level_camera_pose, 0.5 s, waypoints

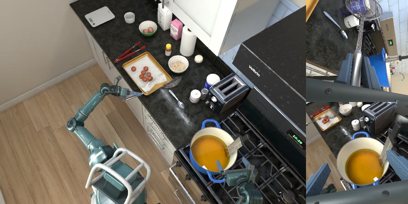R 347 1087 277, -9 58 81, 99 0 11, 109. L -100 1301 759, 94 34 3, 30 -80 -52, 19. Base. Camera 2399, -1 88 47, 100 1 0
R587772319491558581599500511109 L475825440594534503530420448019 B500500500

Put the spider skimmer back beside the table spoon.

L494838437592538493511457410002
